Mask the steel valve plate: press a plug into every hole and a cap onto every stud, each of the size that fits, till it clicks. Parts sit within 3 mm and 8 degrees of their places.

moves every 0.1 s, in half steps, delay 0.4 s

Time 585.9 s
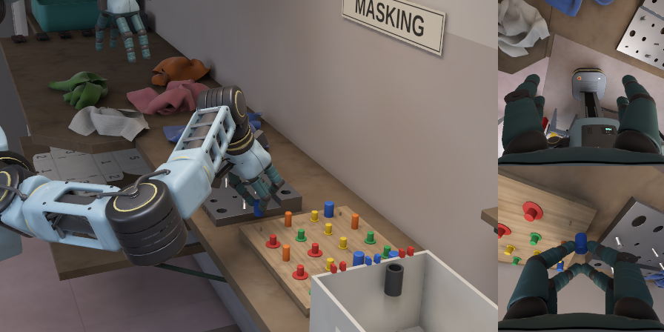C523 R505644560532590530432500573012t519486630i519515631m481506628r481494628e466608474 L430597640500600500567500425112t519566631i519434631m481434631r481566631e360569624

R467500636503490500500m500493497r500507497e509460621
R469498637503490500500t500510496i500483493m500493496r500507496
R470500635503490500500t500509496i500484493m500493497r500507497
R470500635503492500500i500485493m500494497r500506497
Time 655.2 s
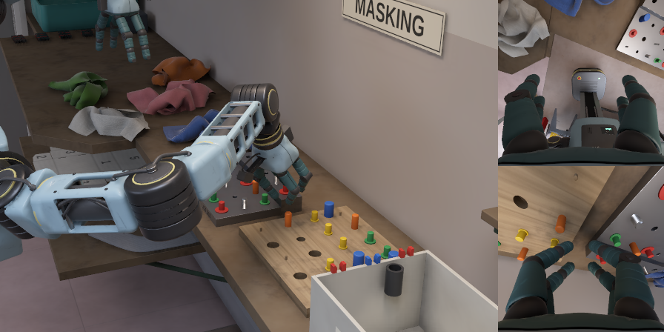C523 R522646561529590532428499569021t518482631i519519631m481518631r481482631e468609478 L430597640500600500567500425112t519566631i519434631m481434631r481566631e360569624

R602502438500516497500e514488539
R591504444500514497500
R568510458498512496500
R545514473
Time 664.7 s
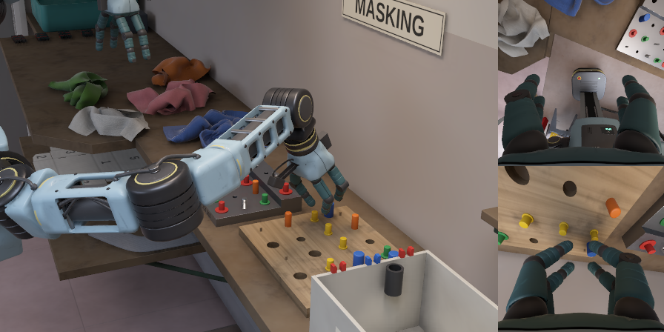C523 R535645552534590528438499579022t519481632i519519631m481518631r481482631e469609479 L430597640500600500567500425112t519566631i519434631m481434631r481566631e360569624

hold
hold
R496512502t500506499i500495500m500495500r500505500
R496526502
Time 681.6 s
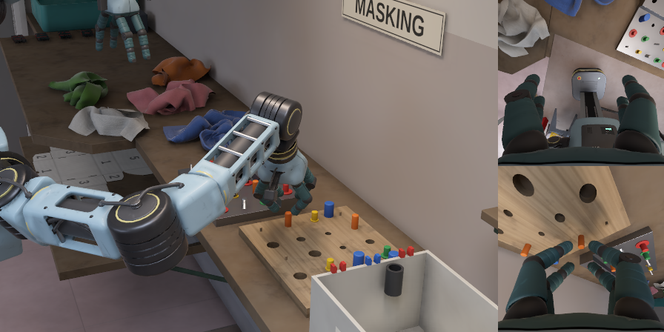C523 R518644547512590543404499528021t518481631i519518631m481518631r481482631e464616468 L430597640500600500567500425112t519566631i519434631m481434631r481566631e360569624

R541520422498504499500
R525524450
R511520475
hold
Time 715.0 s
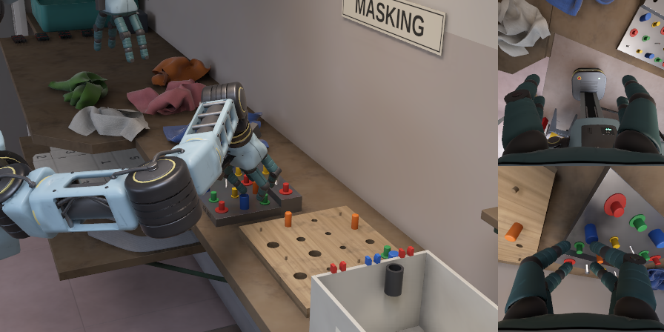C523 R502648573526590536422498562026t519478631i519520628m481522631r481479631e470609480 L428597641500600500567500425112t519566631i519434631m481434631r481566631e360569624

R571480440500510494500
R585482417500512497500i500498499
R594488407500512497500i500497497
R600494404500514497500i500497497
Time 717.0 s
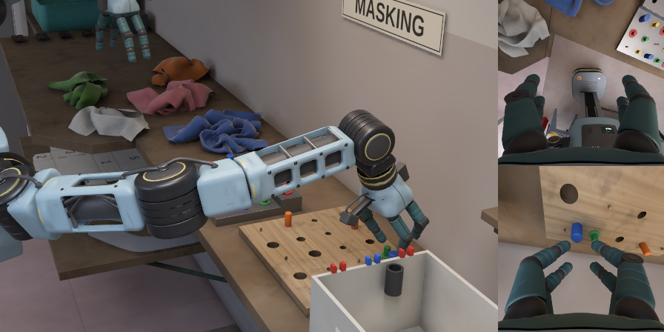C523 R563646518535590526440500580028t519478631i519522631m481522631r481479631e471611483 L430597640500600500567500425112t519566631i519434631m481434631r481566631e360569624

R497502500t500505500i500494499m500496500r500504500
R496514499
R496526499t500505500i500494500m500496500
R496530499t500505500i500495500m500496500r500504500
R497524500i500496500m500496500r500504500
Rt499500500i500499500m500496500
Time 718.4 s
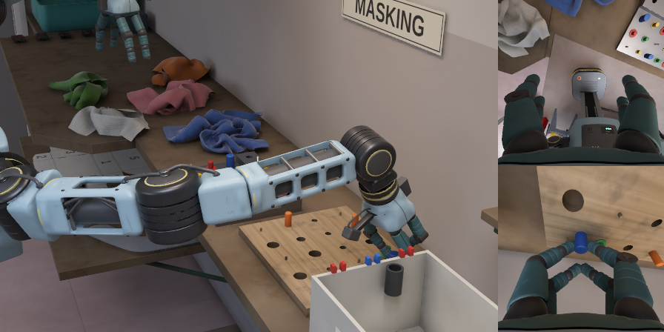C523 R563652518535590526441500580012t519486630i519514631m481505627r481495626e471613482 L430597640500600500567500425112t519566631i519434631m481434631r481566631e360569624

R472430539500496500500t500520491i500468482m500481489r500518489
R454432568500494500500t500519491i500469483m500482489r500517490
R440448594500490500500t500518492i500470484m500483490
R431470610500488500500i500471484m500484490r500516491
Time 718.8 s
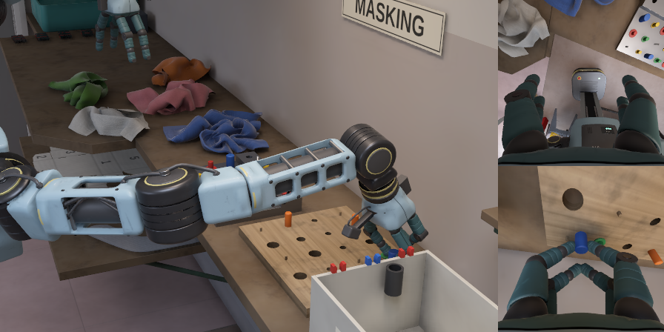C523 R563649518535590526440500580012t518487630i519514631m481505627r481495627e471611482 L430597640500600500567500425112t519566631i519434631m481434631r481566631e360569624

R426486619500488500500t500517493i500471485m500484491
R424494622500488500500i500472485m500485491r500515492e502486513
R422498623502488501500
R421498625502488501500
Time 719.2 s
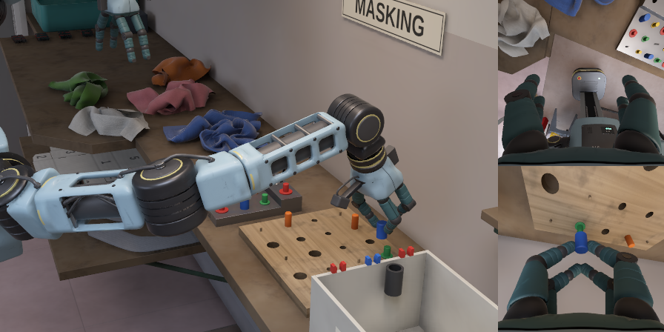C523 R557640527535590527438500579012t518487630i519515631m481505627r481495627e470609482 L429597640500600500567500425112t519566631i519434631m481434631r481566631e360569624

R419500623502488501500t500516493i500473486m500486492r500514492
R421500625502486501500
R422500623502486501500i499474487m500487493r500513493
R422498623502486501500
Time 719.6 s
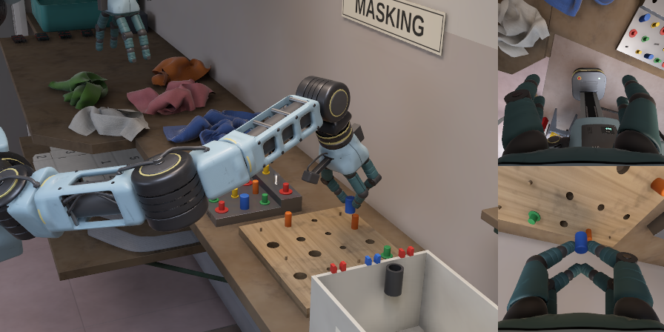C523 R544638550533590529433501574012t518486630i519514631m481505627r481495627e470606484 L430597640500600500567500425112t519566631i519434631m481434631r481566631e360569624

R424500622500488500500e506474566
R425500617500488500500
R430502608500488500500
R441506589502490501500
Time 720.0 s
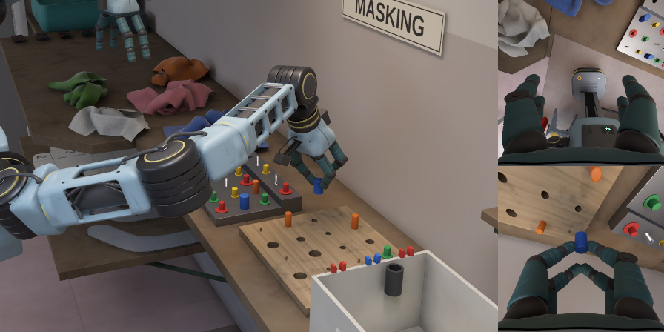C523 R532638570531590532428500569012t518486630i519515631m481505627r481494627e472604492 L430597640500600500567500425112t519566631i519434631m481434631r481566631e360569624

R458512564
R474512539t500515494i499475487
R487508518
hold
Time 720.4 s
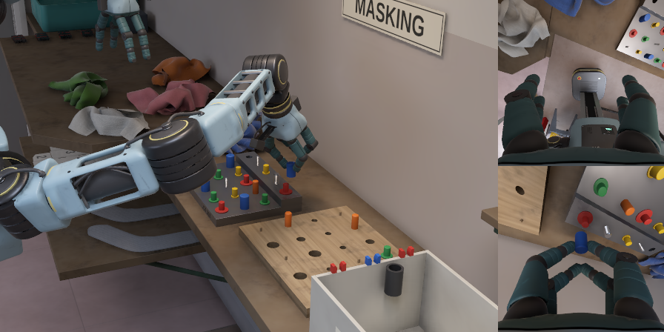C523 R520639589528590533423501564012t518486630i519515631m481505627r481494627e472600503 L430597640500600500567500425112t519566631i519434631m481434631r481566631e360569624

hold
hold
R497502497i499475488m500488494r500512494
R497506497
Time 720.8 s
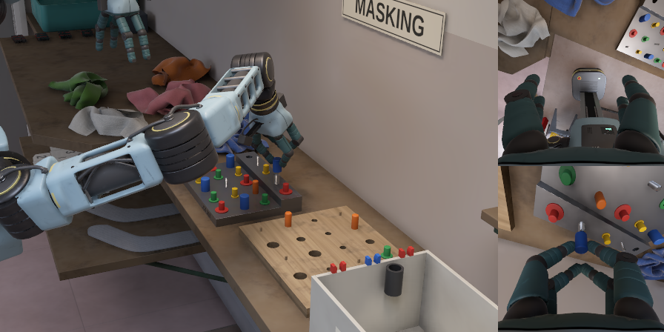C523 R516641596527590534422500563012t518486630i519515631m481505627r481494627e473600506 L430597640500600500567500425112t519566631i519434631m481434631r481566631e360569624

R497510497
R497514500t500514494i499475488
R497518500i499476488r500511494
R497522500i499476488m500489494
R498522499i499476488
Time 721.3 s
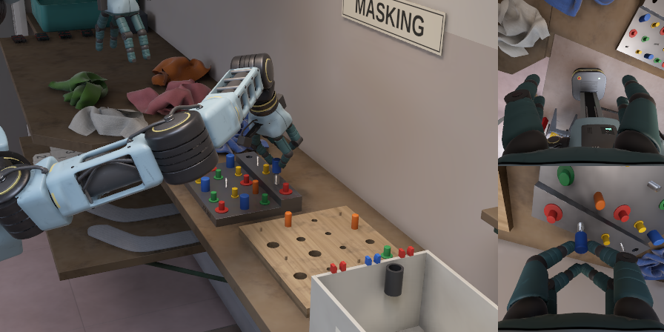C523 R516641596527590534422500563012t518486630i519515631m481506627r481494627e473601506 L430597640500600500567500425112t519566631i519434631m481434631r481566631e360569624

R498522499
Ri499475488m500488494
hold
Ri499475488
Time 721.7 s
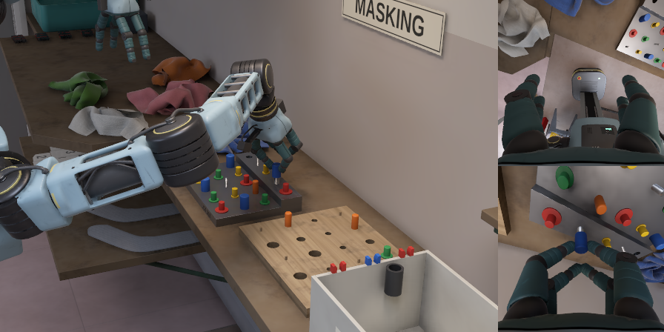C523 R516645596527590534422500562012t518486630i519515631m481506627r481494627e473602505 L430597640500600500567500425112t519566631i519434631m481434631r481566631e360569624

R496500499i499476488
Ri499476488
Ri499476488
Ri499476488
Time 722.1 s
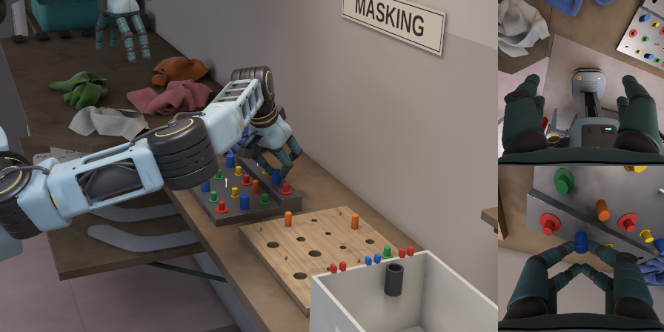C523 R516647596527590534422500563012t518486630i519514631m481506627r481494627e473602505 L430597640500600500567500425112t519566631i519434631m481434631r481566631e360569624

Rt500507497i499487495m500494497r500506497
R497500500t501500500i500499500m500500499r500501500
Rt500498500i500502500m500502500r500498500
R497498500t500496500i500504500m500504500r500496500
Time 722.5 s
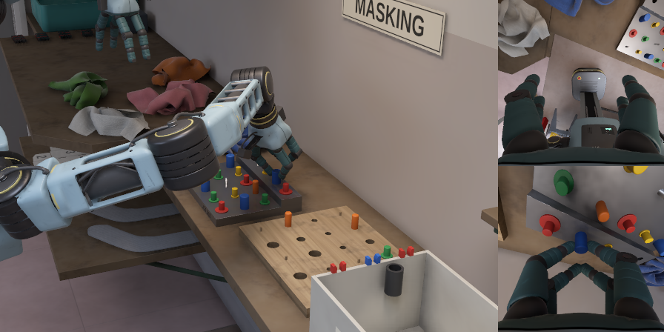C523 R516647595527590534422500563012t518486630i519515631m481506627r481494627e473603505 L430597640500600500567500425112t519566631i519434631m481434631r481566631e360569624

R500488500t500494500i500506499m500509501r500491501
R501472498t500493500i500506499m500511502r500489502
R509464492t500496500i500504500m500510503r500490503
R523468483m500507502r500492502
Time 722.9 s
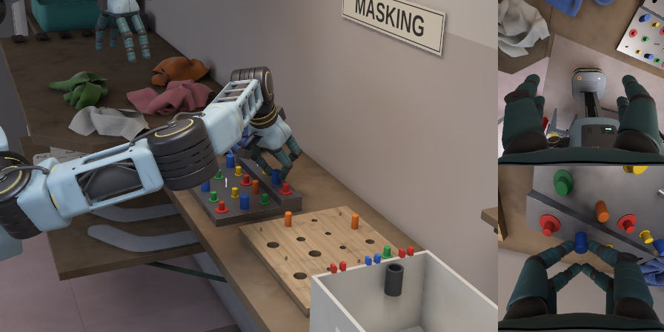C523 R515647595527590534422500563016t519484631i519516631m481508628r481493628e473603505 L429597640500600500567500425112t519566631i519434631m481434631r481566631e360569624

R527486478m500505502r500495502
R520508486
R510524495r500498501
R503532500
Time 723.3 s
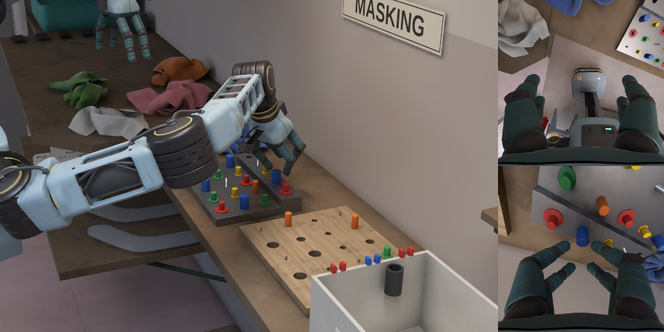C523 R517643594527590534422500562029t519478631i519522631m481519630r481482630e473602505 L429597640500600500567500425112t519566631i519434631m481434631r481566631e360569624

R502536501
R503534500i500499501
Ri500501503
hold
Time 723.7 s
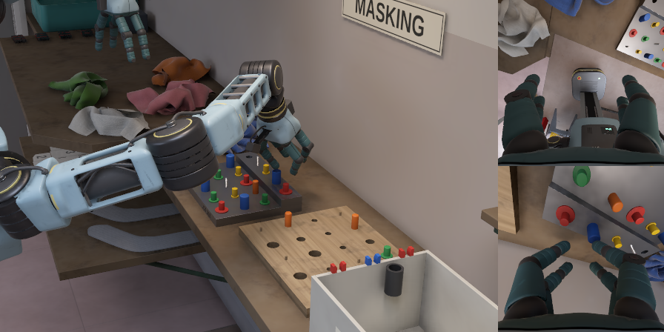C523 R519643593527590535422499562029t519478631i519522630m481521631r481479631e473603505 L429596640500600500567500426112t519566631i519434631m481434631r481566631e360569624

hold
R508510497t500504501i500501504m500497500r500503500
R511494491i500501503
R527488465497504495500i500500502e496490483
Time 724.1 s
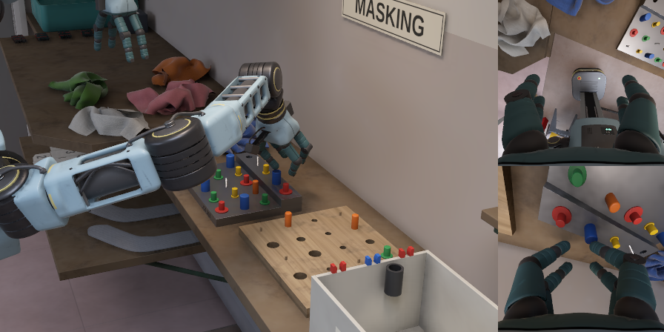C523 R519644594526590536422498562026t519478631i519519628m481521631r481478631e474603505 L429597641500600500567500426112t519566631i519434631m481434631r481566631e360569624

R544490437498508496500t500501500i500500501m500499500r500501500
R556494408498514496500i500496500
R563496391500516497500
R567502383500518497500
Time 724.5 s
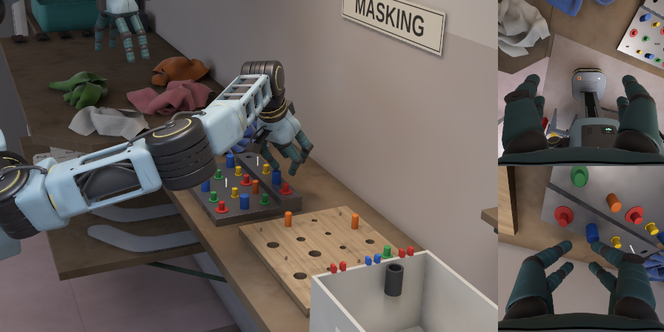C523 R520643593526590535422498563026t519481631i519522631m481519631r481481631e474603505 L429597641500600500567500425112t519566631i519434631m481434631r481566631e360569624

R570504383498518499500
R573506383498518499500
R573506383498518499500
R570506383500518500500
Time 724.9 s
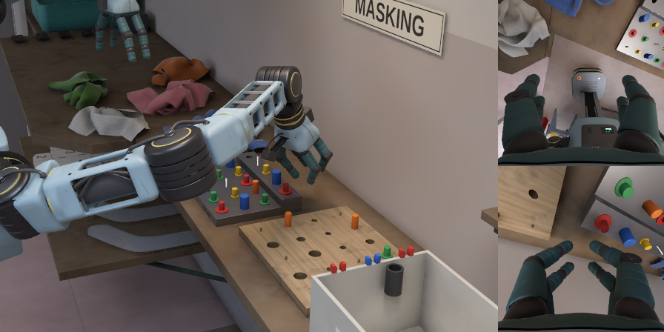C523 R531643576530590532428499569022t519481631i519519631m481519631r481481631e473604495 L429596640500600500567500425112t519566631i519434631m481434631r481566631e360569624

R570506383500518500500
R571506382500520500500e496506483
R570506383498520499500
R566508390498518499500
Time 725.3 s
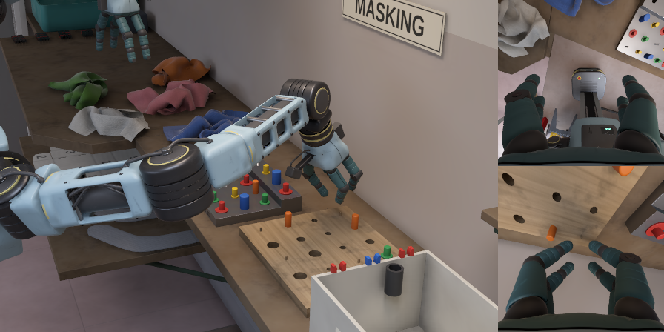C523 R542644559533590529434500575021t519481631i519519631m481519631r481481631e472607489 L430597640500600500567500425112t519566631i519434631m481434631r481566631e360569624

R558510402498516499500
R542514428
R527516454498508499500
R511512478
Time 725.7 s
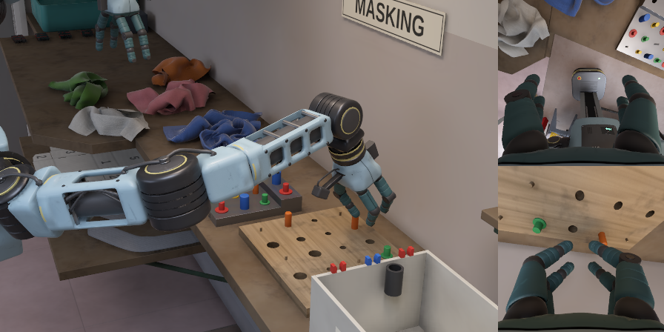C523 R556645537535590525443499582021t519481631i519519631m481519631r481481631e471609485 L430597640500600500567500425112t519566631i519434631m481434631r481566631e360569624

hold
R500502497
hold
hold
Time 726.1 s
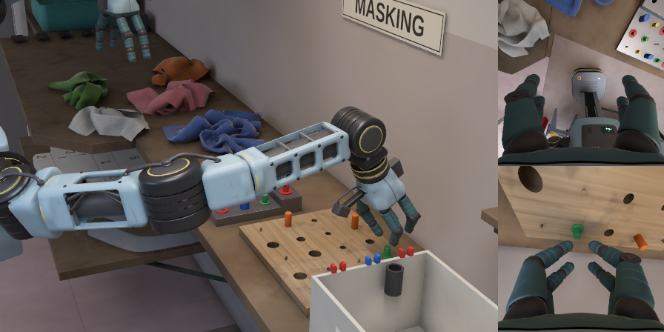C523 R562648528537590523447499585021t519481631i519519631m481519631r481481631e472610485 L430597640500600500567500425112t519566631i519434631m481434631r481566631e360569624

hold
R496512502t500506500i500495500m500495500r500505500
R496524502
R496528502t500506500m500495500r500505500
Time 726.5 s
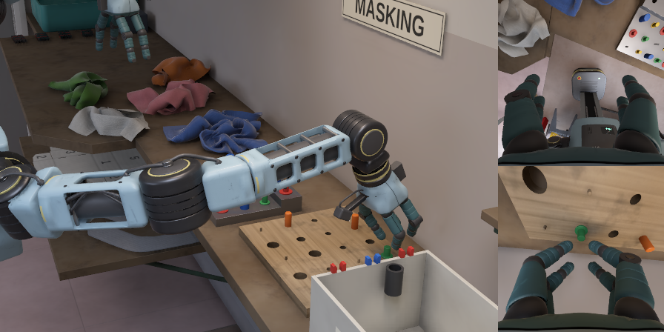C523 R562649527537590523448500585021t519481631i519519631m481519631r481481631e472610485 L430597640500600500567500425112t519566631i519434631m481434631r481566631e360569624

R496520499t500506500i500495500m500495500r500505500
R496510499t500506500i500495500m500495500r500505500
Rt500501500i500501500m500495500r500505500
Ri500500499m500495500r500505500
Ri500500499m500495500r500505500
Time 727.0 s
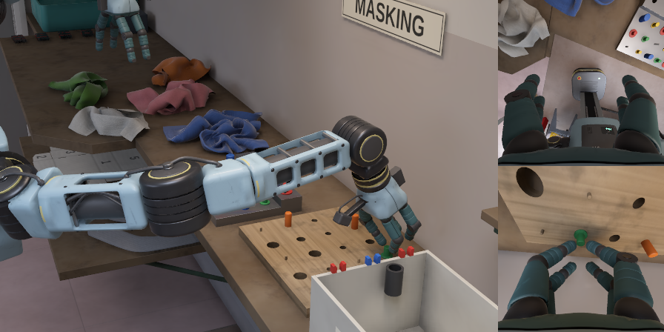C523 R562652527537590523448500585012t519487631i519514631m481515631r481485631e472612485 L430597640500600500567500425112t519566631i519434631m481434631r481566631e360569624

Rm500495500r500505500
Rt500506498i500493498m500495498r500505498
Rt500510496i500487495m500490494r500510494
Rt500513494i500483493m500486491r500514491
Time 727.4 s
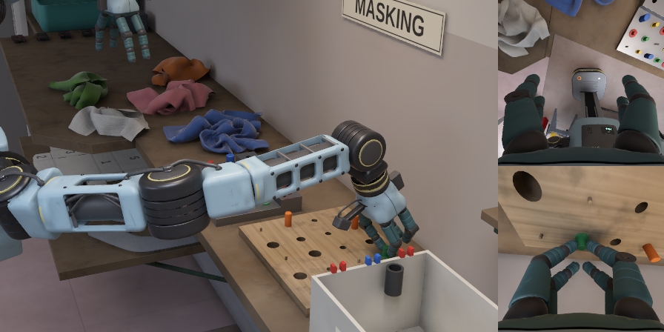C523 R562653527537590523448500585010t519489632i519515631m481509631r481491631e472612484 L429597640500600500567500425112t519566631i519434631m481434631r481566631e360569624

R497486500t500511495
R496466502t500511495i500483493
R491440513501498498500
R479418530501496498500r500513494
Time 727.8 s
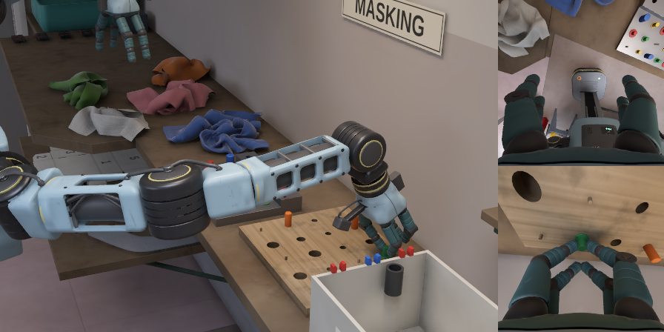C523 R562653527537590523448500585007t519490631i519513631m481506631r481494631e472612484 L430597640500600500567500425112t519566631i519434631m481434631r481566631e360569624

R464416556500492500500
R448432584500488500500
R438456605500484500500
R430478617500482500500e501480520
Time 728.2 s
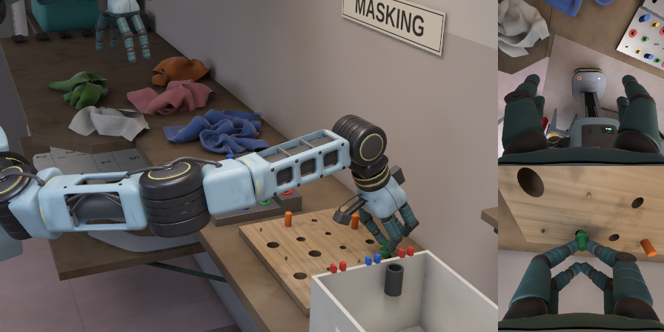C523 R562649528537590523448500585006t519491631i519513631m481505630r481494630e472611485 L430597640500600500567500425112t519566631i519434631m481434631r481566631e360569624

R426490621500482500500
R425496623500482500500
R424498624500482500500
R424500624500482500500
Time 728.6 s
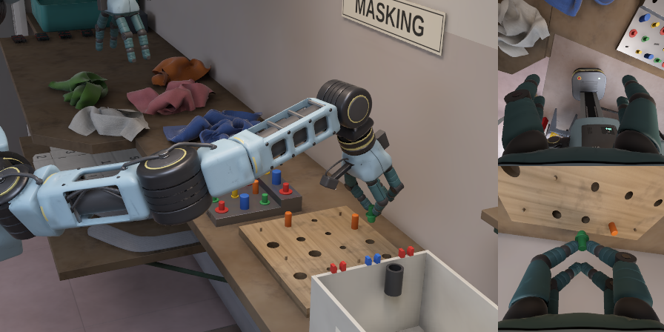C523 R554637542536590526442500581006t519491631i519513631m481505630r481494630e472606488 L429597640500600500567500425112t519566631i519434631m481434631r481566631e360569624

R424500624502482501500
R424498624502482501500
R425498623502482501500e502480568
R424498624500480500500
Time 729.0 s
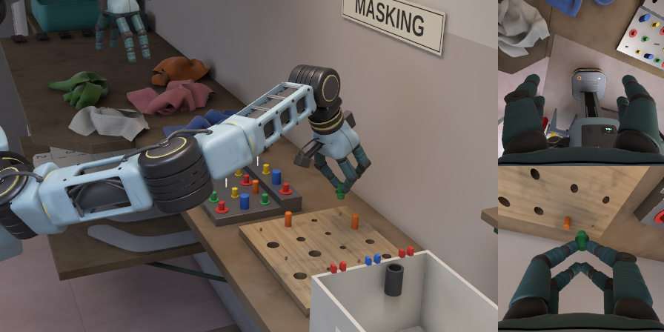C523 R542637562533590529434501575006t519491631i519513631m481505630r481494630e472604493 L430597640500600500567500425112t519566631i519434631m481434631r481566631e360569624

R425498623500480500500
R424498624500480500500
R425498623502482501500
R425498623503482500500
